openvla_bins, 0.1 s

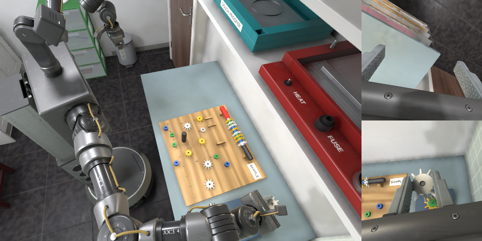R 303 276 656, 73 5 68, 42 76 -50, 32. L -326 -366 1056, -1 55 83, -54 -71 46, 110. Base. Camera 1017, 1 -55 -83

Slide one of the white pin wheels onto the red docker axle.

128 129 129 128 128 128 0 128 128 128 128 128 128 255 128 128 128
